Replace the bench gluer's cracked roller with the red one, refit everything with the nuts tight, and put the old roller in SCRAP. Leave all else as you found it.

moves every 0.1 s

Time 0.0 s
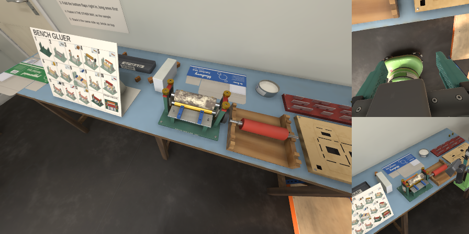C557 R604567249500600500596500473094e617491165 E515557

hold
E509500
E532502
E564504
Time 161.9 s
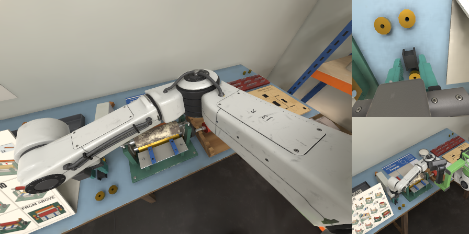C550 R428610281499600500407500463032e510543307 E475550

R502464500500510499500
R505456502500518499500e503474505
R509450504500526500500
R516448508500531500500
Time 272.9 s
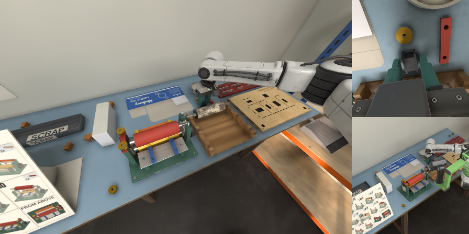C550 R535614371500600500592500539036e592539309 E475550

hold
R500500500501500500464
hold
hold
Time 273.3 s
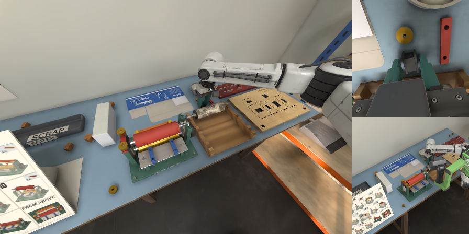C550 R535615371500600500592500539036e592540308 E475550

hold
hold
R500499500
hold
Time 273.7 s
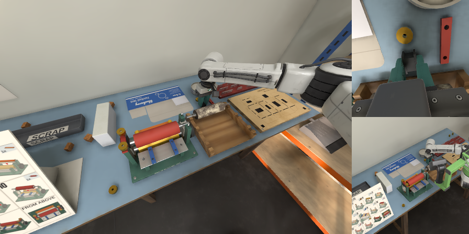C550 R535615371500600500592500539024e592540308 E475550

hold
hold
hold
R500490500
R500480498
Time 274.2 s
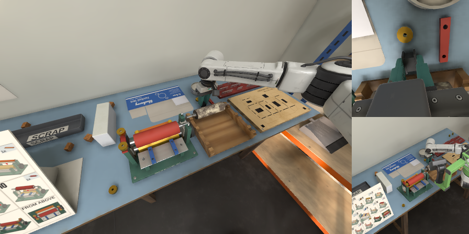C550 R535612371500600500592500539024e592539308 E475550

R497466493e504479501
R493456487e507472499
R487451477
R482454466499500500500
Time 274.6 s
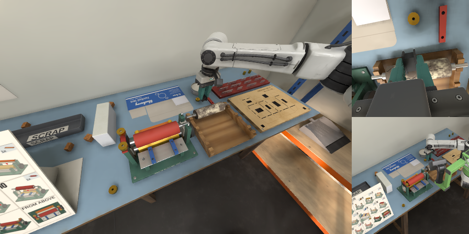C550 R531594364500600501592500539024e596529307 E475550

R478460458
R476467454e504479497
R473473451e499479499
R471477448499501500500
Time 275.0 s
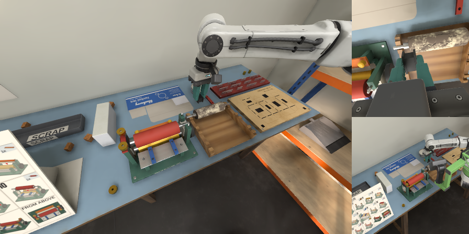C550 R520580344500600501592500539024e598519306 E475550

R471483446
R471488447
R472495450e486492506
R476501457
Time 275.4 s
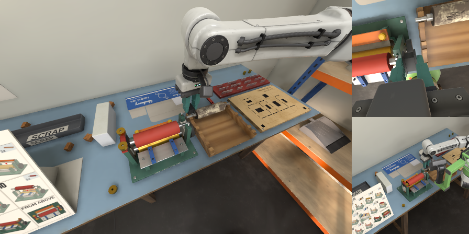C550 R508576323500600501592500538024e594515308 E475550

R484508471
R491512485
R495509494
R499503499
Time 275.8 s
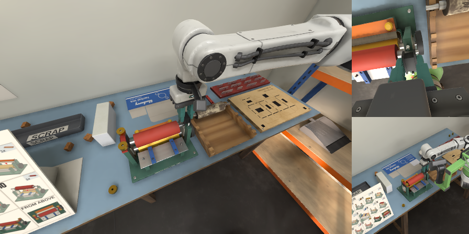C550 R505579317500600500592500538024e591517309 E475550

hold
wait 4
R501501500
R501502500
R500504500
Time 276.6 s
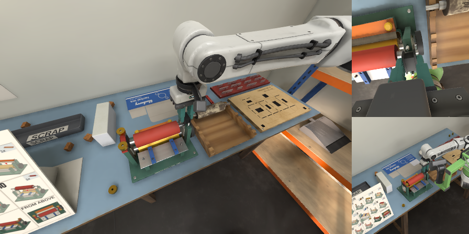C550 R505580317500600500592500538024e591517309 E475550

R500505500
R500506500
R500505500
R500505500
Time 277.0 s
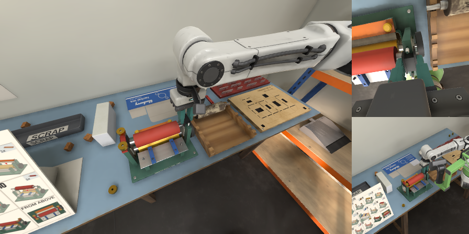C550 R505582317500600500592500538024e591519309 E475550

R500505500
R500506500
R500506500
R500505500
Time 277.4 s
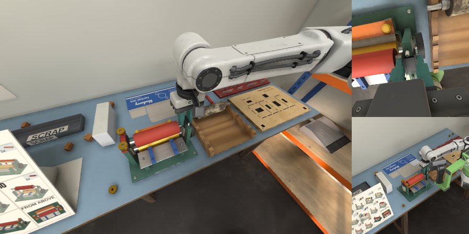C550 R505585317500600500592500538024e591520310 E475550

R500503499
hold
R500500500500500500510
R500500500500500500508
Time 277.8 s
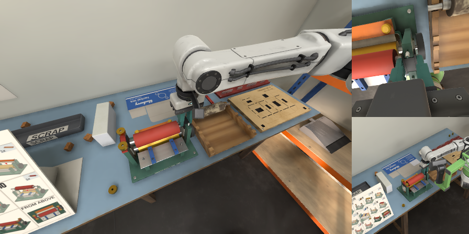C550 R505586317500600500592500538024e591521310 E475550

hold
hold
hold
hold
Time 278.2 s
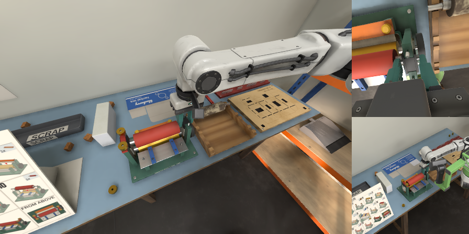C550 R505586317500600500592500538032e591521310 E475550

hold
hold
R501491500
R501480501e502485498
R504468506e503477496
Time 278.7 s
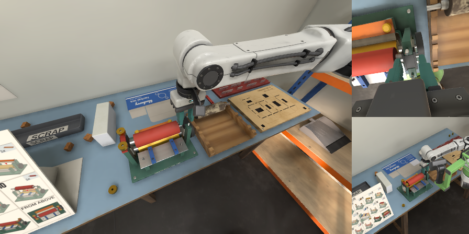C550 R505582317500600500592500538032e591518309 E475550

R509462514
R517468527
R525481539
R529497545
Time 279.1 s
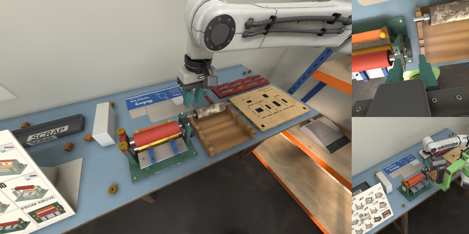C550 R512569328500600500592500538032e595512306 E475550

R530508546e512509495
R529517546e508510497
R529521545
R528525544
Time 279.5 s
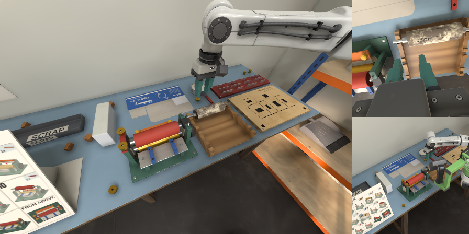C550 R525575348500600499592501538032e600517305 E475550

R528527543
R527530542
R526531541e495518504
R525533540e491515506
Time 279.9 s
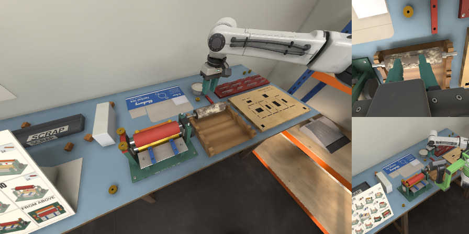C550 R537588365499600499592501538032e599526306 E475550

R524534539
R521535535
R518532530
R512527520
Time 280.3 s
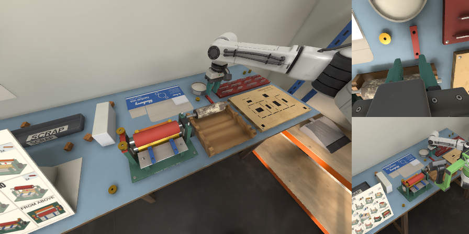C550 R547602380499600499592501538032e593533309 E475550

R505520510
R501510503
hold
hold
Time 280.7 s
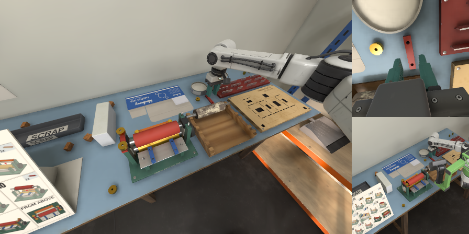C550 R548607383500600500592500538032e591537309 E475550

R499500500
R499501500500501500500
R500506499
R500512499
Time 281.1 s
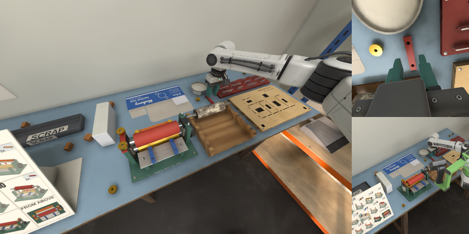C550 R548609383500600500593500537032e591537309 E475550

R500517500500501500500e498506499
R500519500
R501516500
R500512500
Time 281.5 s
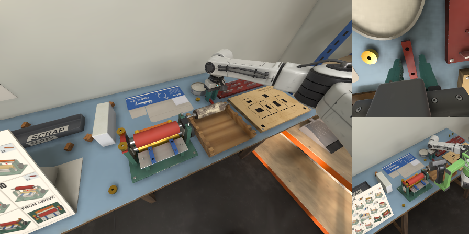C550 R548616383500600500593500537032e590541309 E475550

R500506500
hold
hold
R500499500500500500468
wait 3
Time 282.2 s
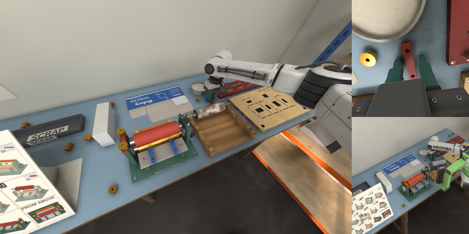C550 R548617383500600500593500537032e590542309 E475550

hold
hold
hold
hold
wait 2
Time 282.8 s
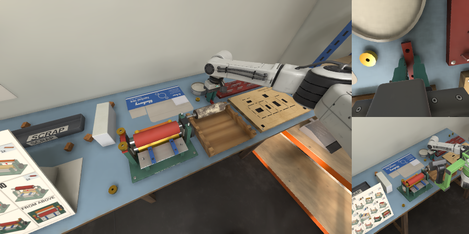C550 R548617383500600500593500537015e590542309 E475550

R500492499
R499482499
R496469495
R493460489e510476499
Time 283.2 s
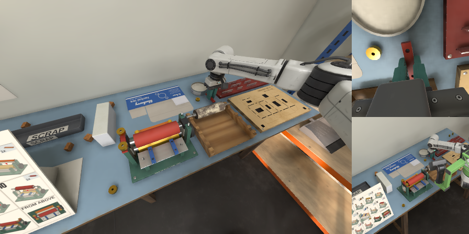C550 R547610382500600500593500537015e591539309 E475550

R487455480e513472497
R482456471e515475494
R478460464e514478494
R475464461
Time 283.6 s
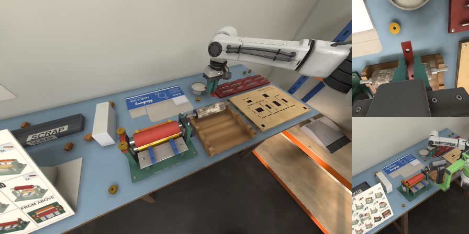C550 R540592371500600500593500537015e597528306 E475550

R473470458
R472473456e504481497
R471476455499499500500
R469479454
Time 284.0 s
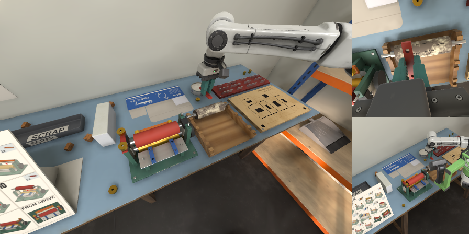C550 R529580353500600500593500537015e600520305 E475550

R469483453
R469484452e492488503
R468488451e488488505
R468492452e485491507
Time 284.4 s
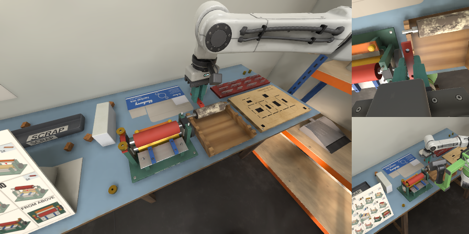C550 R515574333500600500593500537015e597515306 E475550

R471499457e484496508
R476505464e484501508
R485510477e488505506
R493512490e496507503
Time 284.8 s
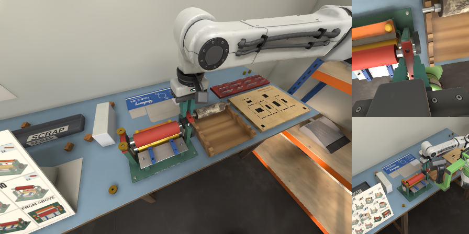C550 R505576318500600500593500537015e591515309 E475550

R498508497
R500503499
hold
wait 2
R501500500
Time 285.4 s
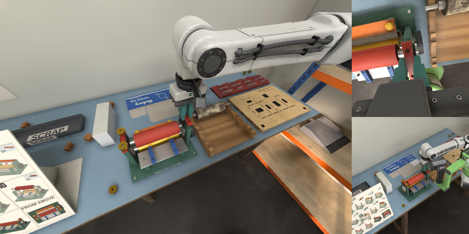C550 R505578317500600500593500537015e591516309 E475550

R501502500
R500504500
R500504500
R500504500
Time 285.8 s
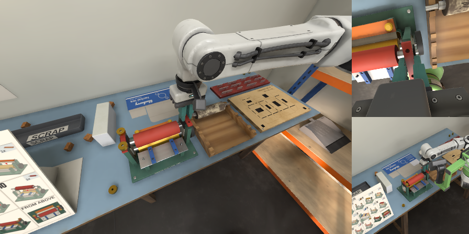C550 R505579318500600500593500537015e591517309 E475550

R500505500
R500505500
R500504500
R500504500
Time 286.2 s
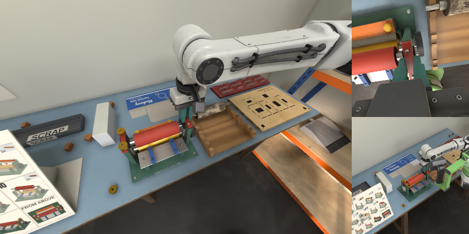C550 R505581318500600500593500537015e591519310 E475550

R500505500
R500500500
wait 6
R500499499
R500498499500499500500
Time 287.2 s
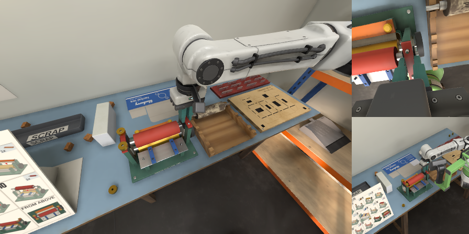C550 R505581318500600500593500537015e591519309 E475550

hold
R500501499
R500504499
R500505500
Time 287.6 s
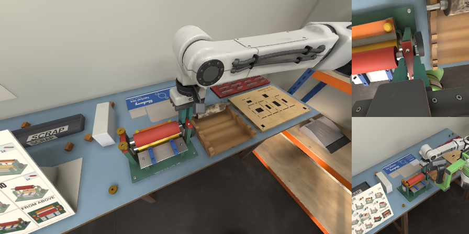C550 R505582317500600500592500538015e591519310 E475550

R500504500
R500503500
R500502500
R500501500500500500513
